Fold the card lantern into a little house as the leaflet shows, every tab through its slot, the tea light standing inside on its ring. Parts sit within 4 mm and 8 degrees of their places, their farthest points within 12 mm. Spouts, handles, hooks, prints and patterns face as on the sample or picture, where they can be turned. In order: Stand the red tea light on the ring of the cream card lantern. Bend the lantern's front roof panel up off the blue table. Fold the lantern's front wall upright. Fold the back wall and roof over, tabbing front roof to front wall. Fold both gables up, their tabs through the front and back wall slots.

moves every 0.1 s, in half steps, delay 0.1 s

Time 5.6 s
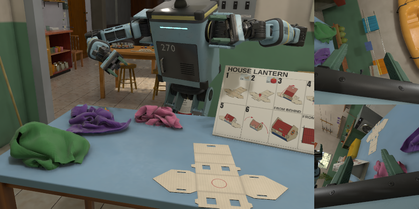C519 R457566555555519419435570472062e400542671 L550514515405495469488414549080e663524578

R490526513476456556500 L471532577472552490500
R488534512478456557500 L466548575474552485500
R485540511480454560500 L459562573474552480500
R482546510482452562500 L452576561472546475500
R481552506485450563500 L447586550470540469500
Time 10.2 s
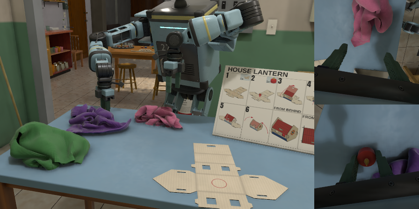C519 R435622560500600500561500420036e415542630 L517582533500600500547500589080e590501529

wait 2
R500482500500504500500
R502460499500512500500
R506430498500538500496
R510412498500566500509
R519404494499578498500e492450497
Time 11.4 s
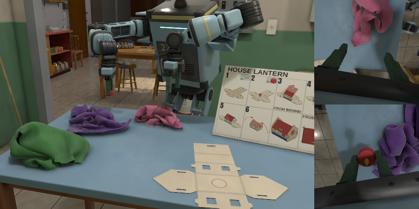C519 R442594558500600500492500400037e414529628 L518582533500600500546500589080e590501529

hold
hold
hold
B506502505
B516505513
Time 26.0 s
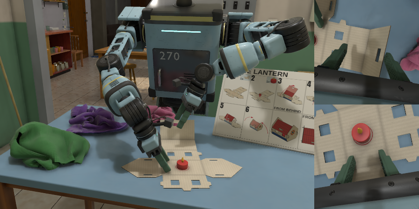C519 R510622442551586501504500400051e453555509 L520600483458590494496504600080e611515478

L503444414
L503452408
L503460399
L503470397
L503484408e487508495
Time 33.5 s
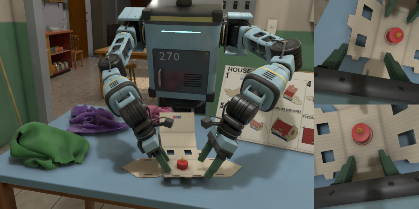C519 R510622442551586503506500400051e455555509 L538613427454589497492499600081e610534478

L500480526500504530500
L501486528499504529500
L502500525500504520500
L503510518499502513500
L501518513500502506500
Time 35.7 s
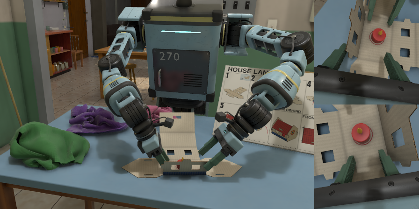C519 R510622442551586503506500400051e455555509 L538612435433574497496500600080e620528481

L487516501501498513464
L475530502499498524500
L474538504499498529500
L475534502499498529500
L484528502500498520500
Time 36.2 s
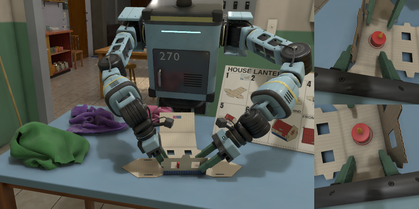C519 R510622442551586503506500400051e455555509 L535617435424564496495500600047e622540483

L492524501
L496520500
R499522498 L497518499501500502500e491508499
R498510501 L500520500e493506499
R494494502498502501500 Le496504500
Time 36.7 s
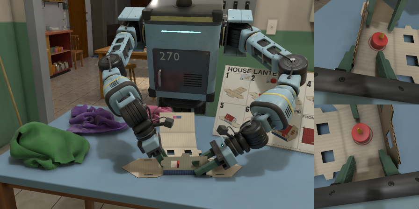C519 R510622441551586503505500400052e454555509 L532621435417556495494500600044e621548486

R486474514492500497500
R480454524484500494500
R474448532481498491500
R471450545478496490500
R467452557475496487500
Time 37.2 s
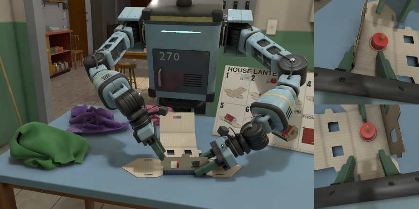C519 R505612447555583493506488401052e431554516 L532621435417555495494499600044e621548486

R463456572474496485500
R462458581472494484500
R468464589470494484500
R472468594470494484500
R482476596472494484500
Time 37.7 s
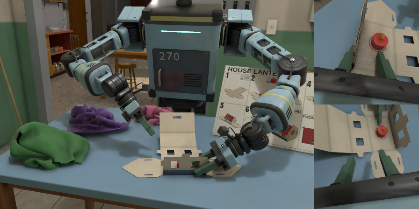C519 R496602466564573476506464407052e408554535 L532621435417555495494499600044e621548486

R493486598474494485500
R522508578482496488500
R550530542
R560542510
R553540491
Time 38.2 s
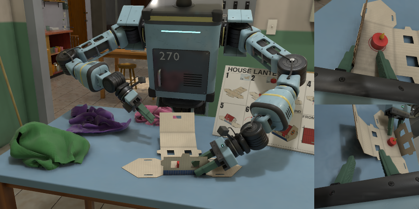C519 R498601487573559465504446416052e399558553 L532621435417555495494499600044e621549486

R537532485e528524473
R523522488
R511510491
hold
hold
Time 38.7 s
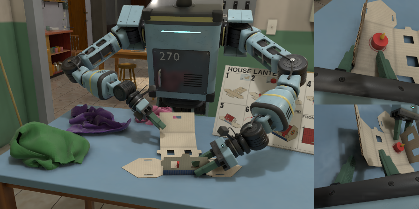C519 R507608485573559466504446416052e405564548 L532621435417555495494499600044e621548486

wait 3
R499502498
hold
R499502498
R499502498
hold
R500500496502498499462
R501492493512498497500
R501482487526496494500 L502518504496500495500
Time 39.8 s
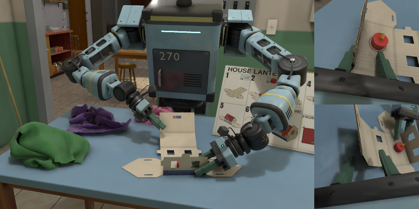C519 R507608484573560467504448415043e405563546 L532621435417555495494499600044e621548486

R501472476539494490500e517492467
R502464469548492486500e528500462 L503516503
R505460465556492479500 L503516503496500495500
R506458458559494475500
R507462454560498473500
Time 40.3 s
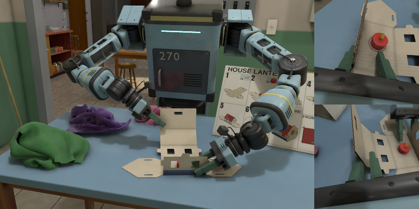C519 R508600478581559493505480402014e411562538 L532621435417556494493501600044e621548486

R507466454560502468500 L503516501
R506472452560506466500
R504478448560510468500
R504484446560514468500
R503488445558518467500
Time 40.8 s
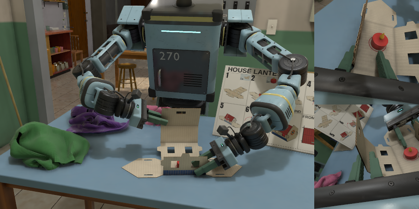C519 R509592466594530516505534406014e426565526 L532621435417556494493501600044e621548486

R502494443558524467500
R504498442559528469500
R503504445558532474500
R504508446557536476500
R500512454550534479500
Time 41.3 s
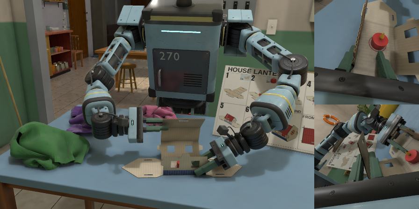C519 R510590450600494498503580440014e439572524 L532621435417556494493501600044e621548486

R502510462539530484500
R500508474527524491500
R499506483517516495500
R499506492508508499500
hold
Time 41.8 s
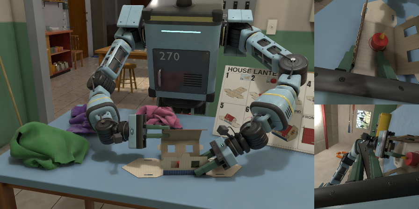C519 R510592443596487474503593464014e438577528 L532621435417556494493501600044e621548486

R499502498
R499502498500500500500
hold
R502500499500500500486
R500496500498500501500
R501492502497500499500
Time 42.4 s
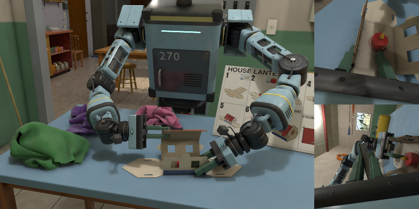C519 R510591443596488474502593464002e438577529 L532621435417556494493501600044e621548486

R499496498504500498500
R501502491513500501500
R501506482527500502500
R502510478538500502500
R502514478544500501500
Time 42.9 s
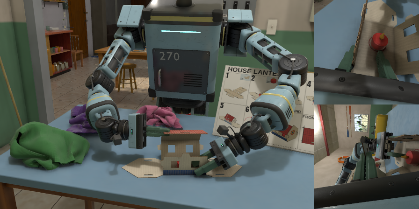C519 R510591441596492472501597476001e437575528 L532621435417556494493501600044e621548486

R502514478548500502500
R502516478549500503500
R502516478548500502500
R500518480546500502500
R502516484545500503500
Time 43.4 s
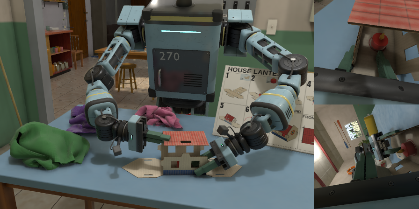C519 R511596435596508472499597523001e439568521 L532621435417556494493501600044e621548486

R501514487540500503500
R502512488535500501500
R501508491524500501500
R500506496515500500500
R501504497509500501500
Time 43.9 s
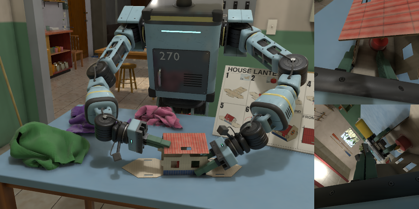C519 R511599433595516475498588547001e442564517 L532621435417556494493501600044e621548486

hold
hold
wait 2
R501502497504500500500
R501502497508500499500 L502516504496502495500
R501502497509500501500
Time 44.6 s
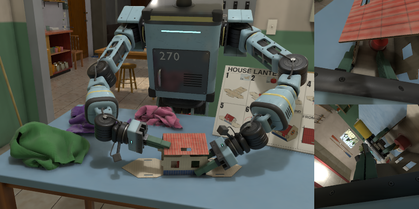C519 R511599432595517476497586551001e443563516 L532621435417556494494502600044e621548486

R502504499511500500500 L502514504496500495500
R501506497515500500500
R501510497520500500500 L503516501497500497500
R502512499524500501500
R502514499524500501500
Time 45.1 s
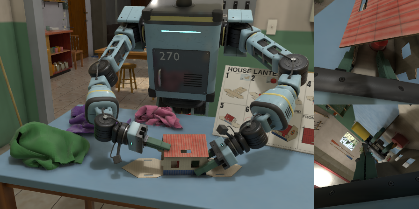C519 R511601432595521479497578562001e445562515 L532621435417556493494503600044e622548486

R502512499522500500500
R501512502517500499500
R501510502511500500500
R502508499506500500500
R502506499
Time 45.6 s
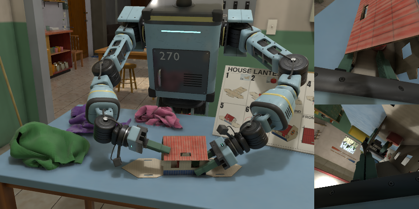C519 R511604433595524481496570572001e448561513 L532621435417556493494503600044e622548486

hold
hold
R499500498500500500500
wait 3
R501502497500500500515 L502510499
L502506495
R500502500 L503500492
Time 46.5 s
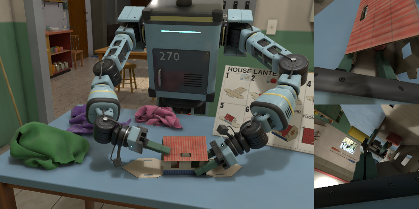C519 R511604432595525482496569572009e449561513 L532621435417556493494503600044e622548486

R494502502498500505500 L508496492
R482504503488494518500 L522486495498500496500
R468502502476488532500 L538478497500500494500
R462500503465480541500 L554478499500500480500
R456502503455472547500 L562484504503500466500
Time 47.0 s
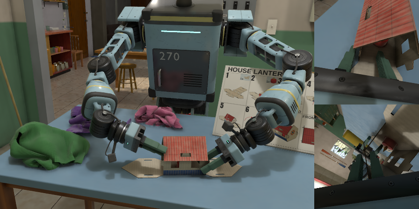C519 R505604433590541484475577559016e441556513 L540617434422562493494504600044e626541486

R453502507446464548500 L568486508504498457500
R451506507445456549500 L571490514505498455500
R450506510442446548500 L572492518506500456500e490412491
R453504511442438548500 L571496520506500456500e490428498
R451508512444430547500 L571502525506498456500e489440500
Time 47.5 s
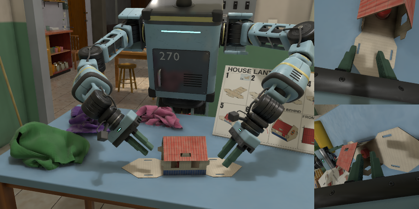C519 R492605435570571490429570495016e433545512 L558614438451587496494502600044e626517483

R452506509446424546500 L566500524504498457500e487448501
R451512512449416545500 L558502524506500463500e489466500
R452516514453408543500 L543502519506500472500e494480500
R453520513459402543500 L527502513502500484500e497494499
R459524511463396541500 L514502507501500491500e503498501
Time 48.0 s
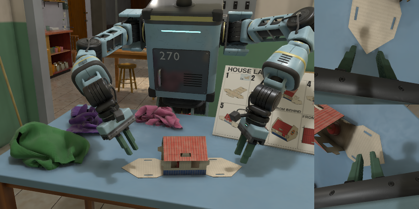C519 R479608438541591497448521417016e433538510 L571614443477597498493500600044e624508484

R467530509472400536500
R477528507482414529500
R488522503490446517500
R496516502496478506500
R498510501
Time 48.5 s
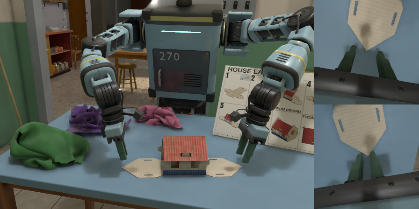C519 R474614440521598502505501400016e438538508 L572614444479598498493500600044e625508484

hold
hold
R501500502500500500500
hold
R500500500
hold
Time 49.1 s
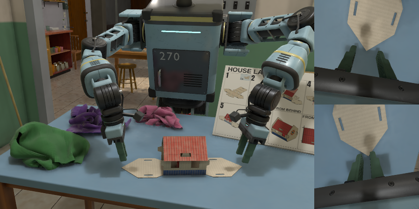C519 R474615440521598502505501400016e437538508 L572614444479598498493500600044e625508484

hold
hold
R503500501 L501500502
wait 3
R488506498498500512500 L507506501502500488472e487500495
R480512498498500522500 L514512503502500478500e476500490
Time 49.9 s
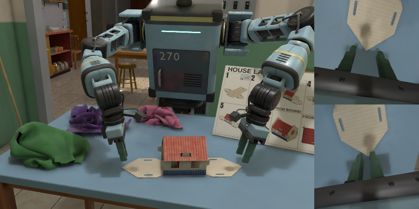C519 R474615440521598502505501400016e438538508 L572614444479598498493500600044e625508484

R480520498498500527500 L516520502500502474500e473510487
R482530499499500524500 L516528502501500476500e478520488
R491532499498500516500 L510530502502500484500e485530489
R494530500499500509500 L503528503501500491500e495534493
R497522499 L498522501e501528497
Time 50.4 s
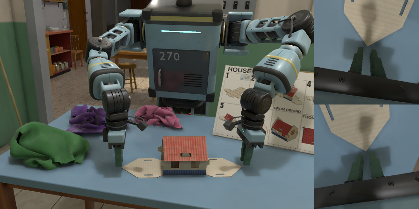C519 R469621439501600500505500400016e443539506 L576620445499600500493500600016e619514481

R502516499 L497518499e504522500
R504510500 L496512500e504518500
R507506501 L493504499e504514500
R512506502 L489504500e502514499
R516506502 L487504499e500514500
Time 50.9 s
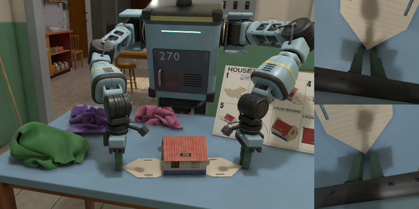C519 R469624439499600500506500400016e445540506 L575623445500600500493500600016e621518481

R513504501 L489502500e503512501
R509500501 L493498499e508510503
R507492501 L496490500e512506504
R507480501 L496480500e513500505
R509466501 L492466501e518496508
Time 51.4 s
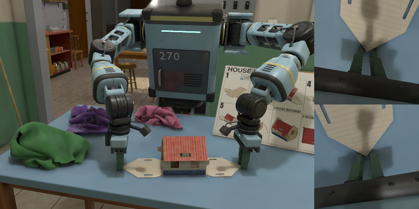C519 R471623439499600500506500400016e444539506 L574622444500600500493500600016e623520482

R511452500 L489454500e522492510
R516450502 L485450500e518496508
R522446500 L480446498e509488505
R522456502 L478454498
R520466502 L480466498
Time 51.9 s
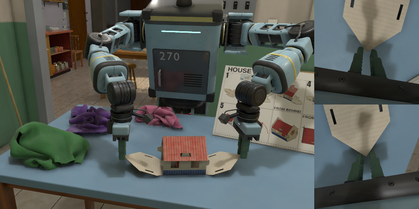C519 R473611439499600500506500400016e442531506 L572610444500600500493500600016e626517483

R507496501 L494494500
R496520500 L505518502
R487540499 L514540503
R484546498 L516548502
R485538500 L516536502
